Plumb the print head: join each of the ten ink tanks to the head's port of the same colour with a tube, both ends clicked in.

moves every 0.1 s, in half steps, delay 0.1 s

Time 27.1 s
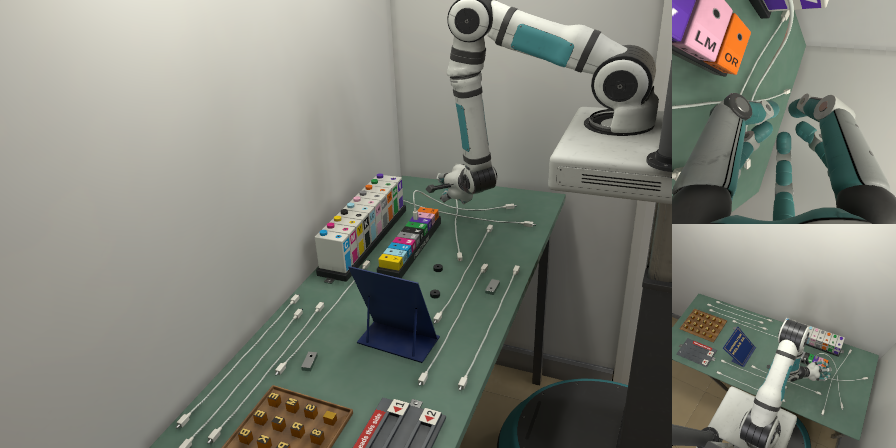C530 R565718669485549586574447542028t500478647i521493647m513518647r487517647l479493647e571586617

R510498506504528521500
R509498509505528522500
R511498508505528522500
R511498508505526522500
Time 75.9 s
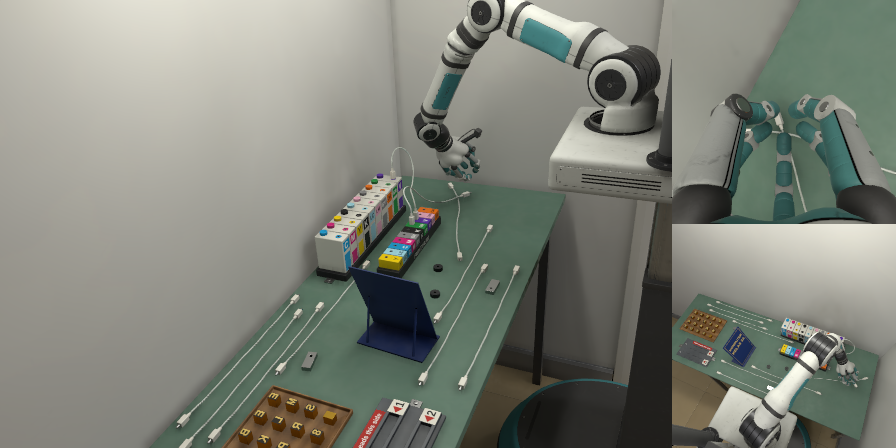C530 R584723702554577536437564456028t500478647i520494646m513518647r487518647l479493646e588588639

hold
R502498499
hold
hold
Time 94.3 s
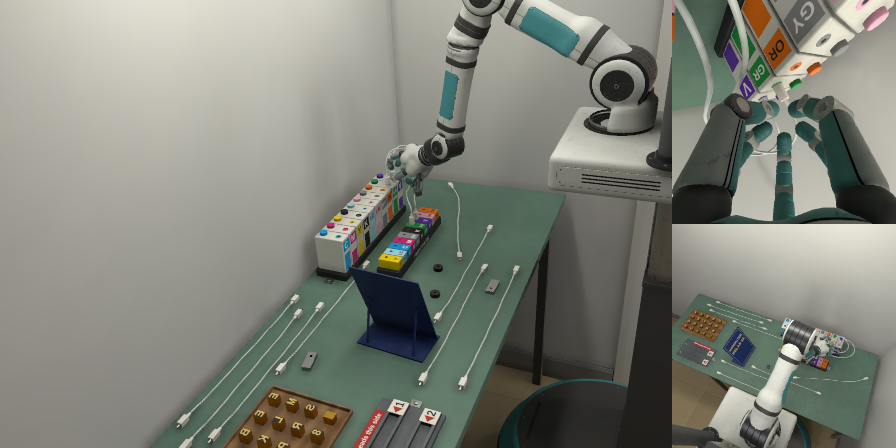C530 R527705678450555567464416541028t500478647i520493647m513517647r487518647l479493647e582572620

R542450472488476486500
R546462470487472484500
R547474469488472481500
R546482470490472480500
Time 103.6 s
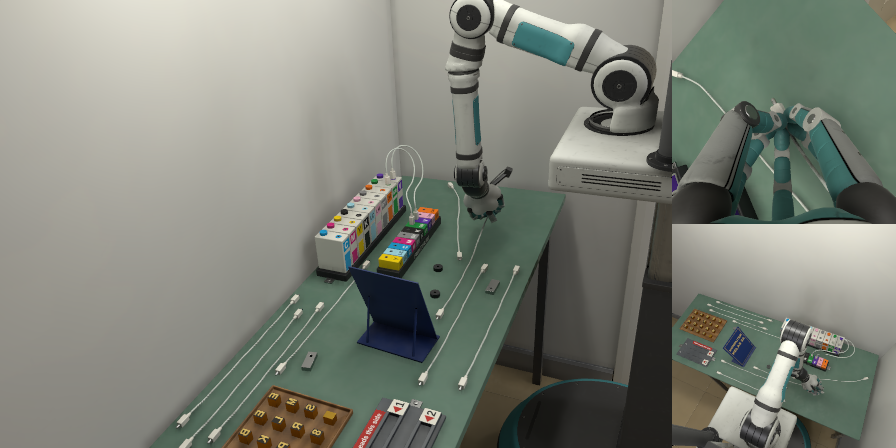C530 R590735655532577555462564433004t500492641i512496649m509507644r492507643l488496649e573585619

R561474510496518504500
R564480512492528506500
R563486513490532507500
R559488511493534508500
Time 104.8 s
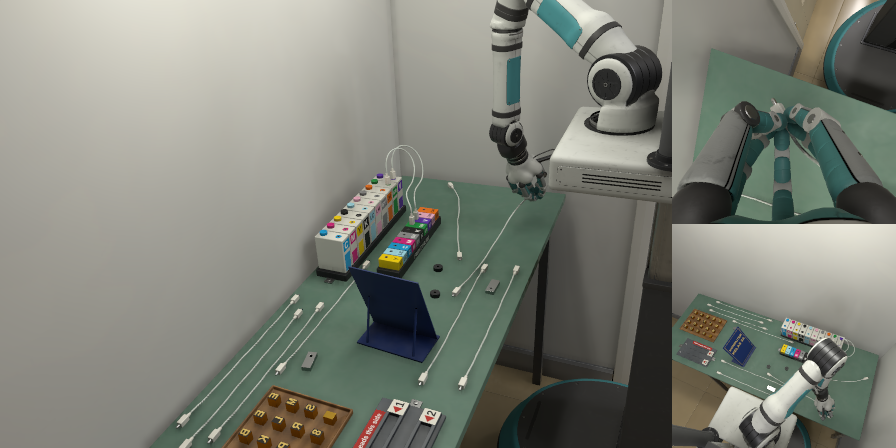C530 R625726660541589521418545466004t500492641i512496649m509507644r492507643l488496649e605569640

R547492508500532513500
R547492508499532512500
R547492505501532511500
R546492506502532513500
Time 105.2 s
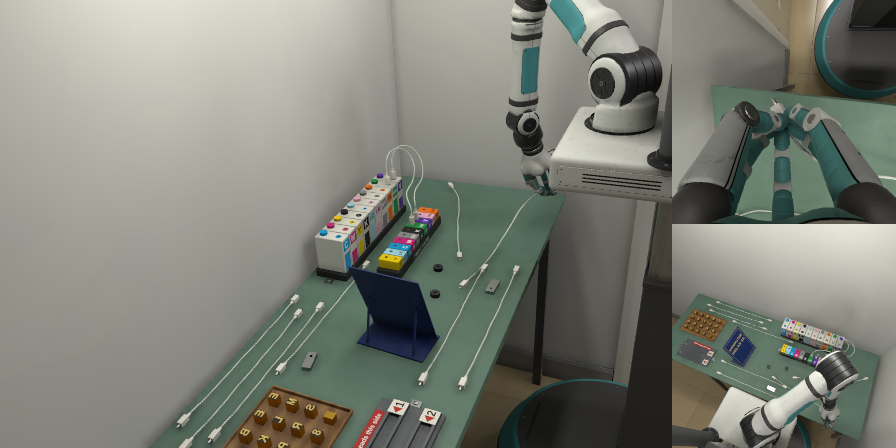C530 R635725662536593510408537488004t500492641i512496649m509507644r492507643l488496649e618566644

R545492504502532513500
R545492504504532512500
R546492506504532513500
R547492505504532513500
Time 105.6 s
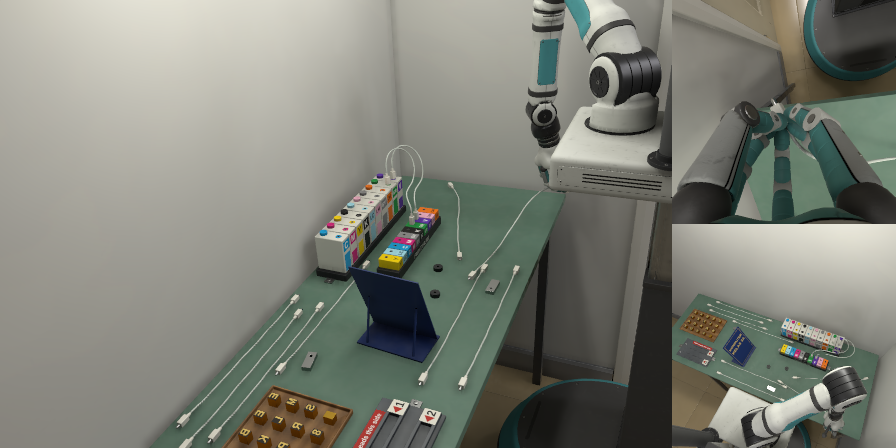C530 R645723663529596504405528512004t500492641i512496649m509507644r492507643l488496649e630563646

R547492505506532513500
R547490505506530513500
R550490506506530513500
R553490507509530513500
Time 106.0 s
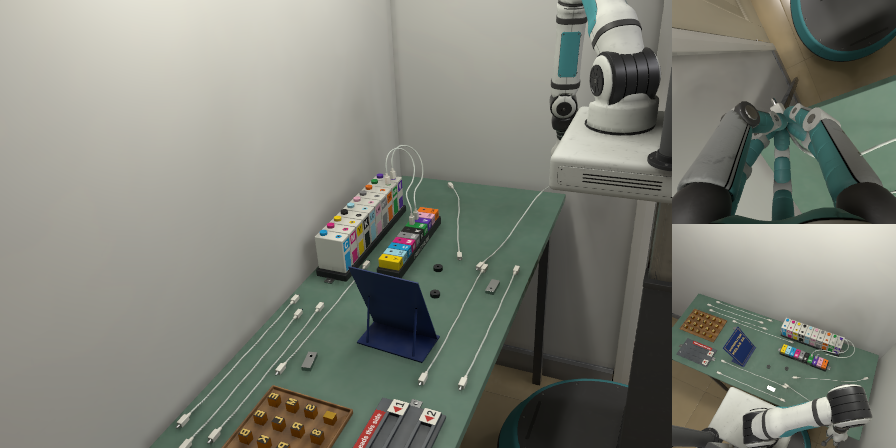C530 R655722665519598502408517536004t500492641i512496649m509507644r492507643l488496649e643560645

R552486510512528514500
R539484512513526516500
R488488511513514522500
R434492506514500529500
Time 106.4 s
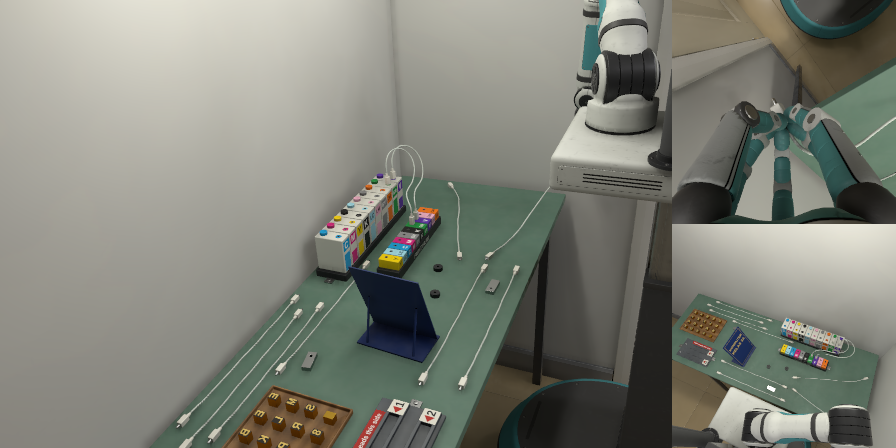C530 R665720667510599506416505554004t500492641i512496649m509507644r492507643l488496649e656558641

R405494503513492529500
R396498498510490529500
R394502498508494530500
R394502498508498529500
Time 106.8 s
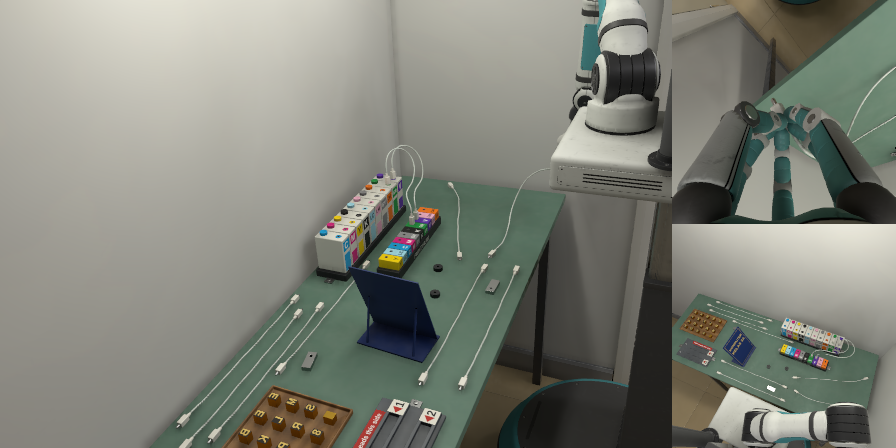C530 R647718669487598516417480553004t500492641i512496649m509507644r492507643l488496649e653557641

R394502498507500528500
R393502496506502526500
R393502496508500525500
R394502495510498524500
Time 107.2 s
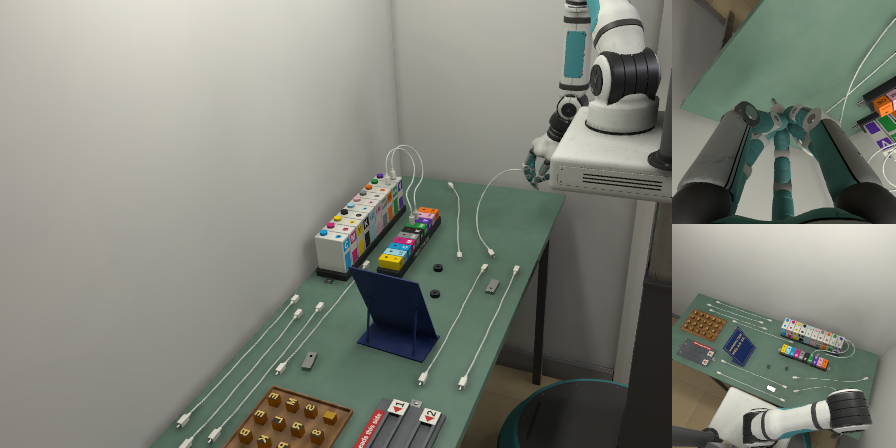C530 R623719669468592522424461552004t500492641i512496649m509507644r492507643l488496649e643560644

R394502495510498524500
R394502498511496521500
R393502496513494521500
R393502496513494521500
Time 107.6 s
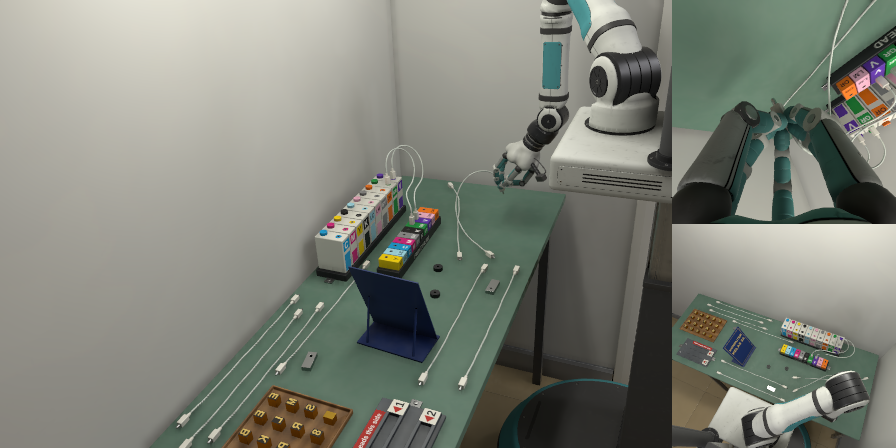C530 R599719669453584528431445547004t500492641i512496649m509507644r492507643l488496649e630565647

R394504498513492521500
R394506498513492518500
R394508499513492518500
R395512501514492520500
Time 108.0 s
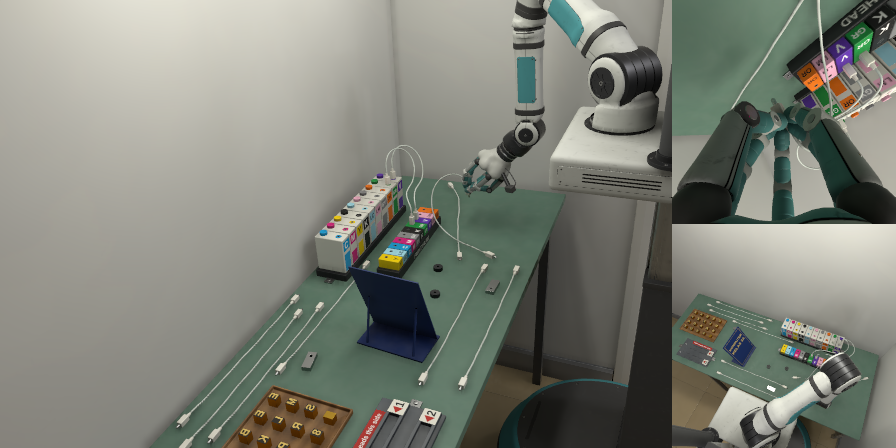C530 R575720669440573533437432538004t500492641i512496649m509507644r492507643l488496649e613572647

R403520506515494517500
R411524511514496515500
R430526513
R453524513
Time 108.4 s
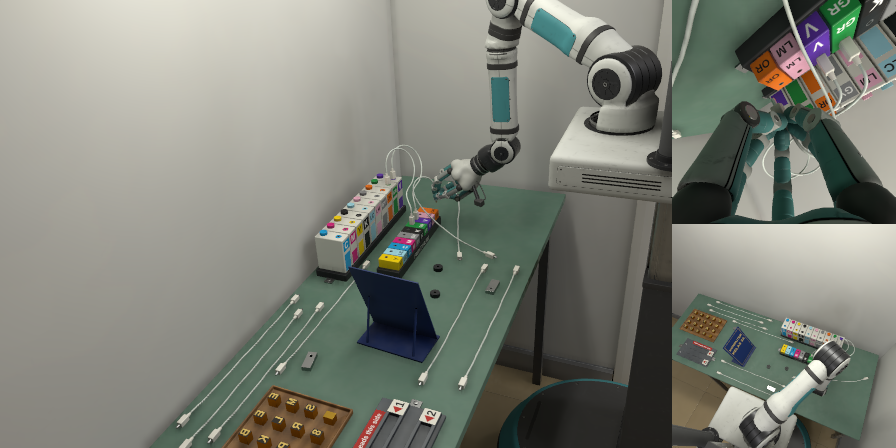C530 R553724671430561537445421527004t500492641i512496649m509507644r492507643l488496649e598583645

R477514507501500502500
hold
hold
hold
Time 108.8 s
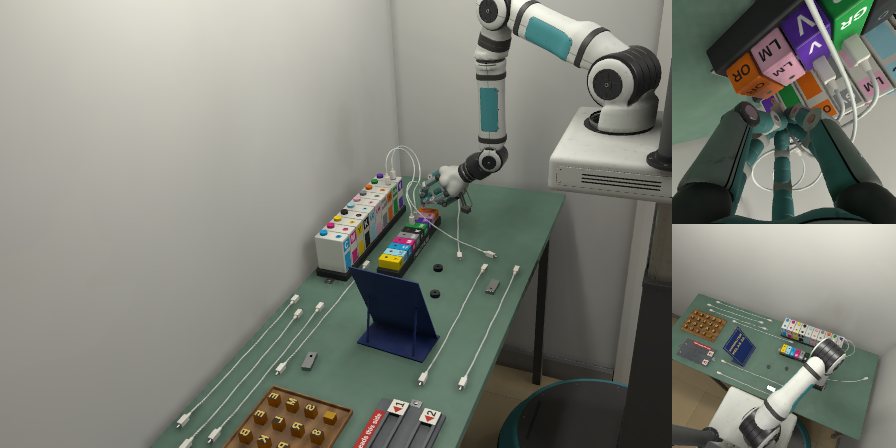C530 R546727673429559538447420526004t500492641i512496649m509507644r492507643l488496649e594588645

hold
hold
hold
hold
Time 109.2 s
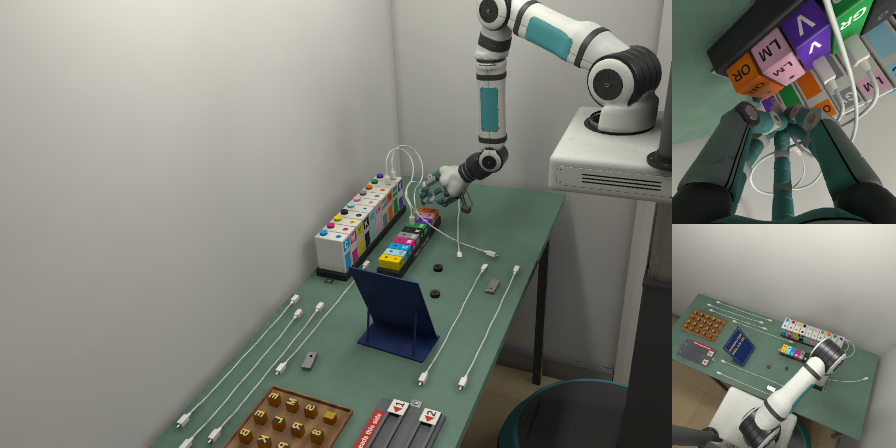C530 R546727673429559538447420526004t500492641i512496649m509507644r492507643l488496649e594588645

hold
R502500499
R502506499501500502500
R504510498502500504500
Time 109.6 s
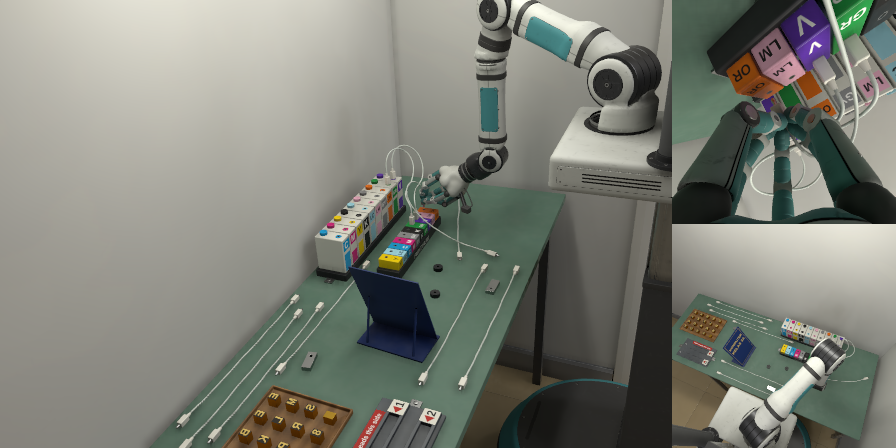C530 R546727673429560538446420526004t500492641i512496649m509507644r492507643l488496649e594588645

R504514498502500504500
R502514499502500504500
R504512498502500504500
R505512497502500504500
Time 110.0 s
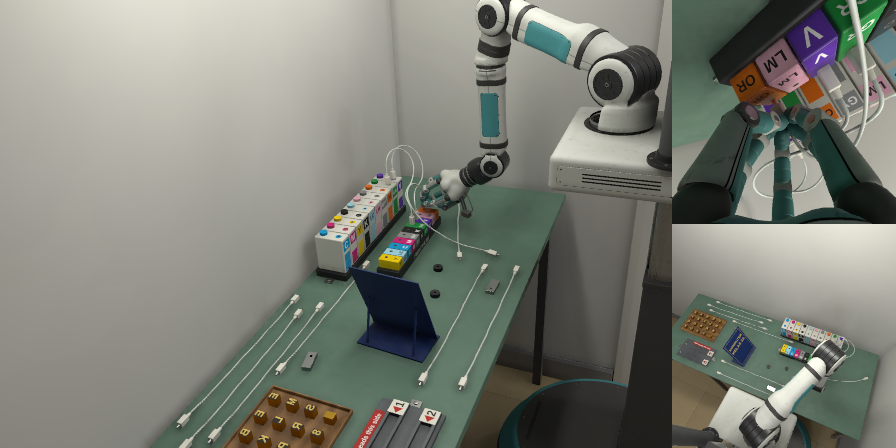C530 R546730673427557538449418525004t500493641i512497649m509508644r492507644l488497649e594592646

R505510497
hold
hold
R504514496500500500500t500509494i467509475m485483484r515483484l533510474
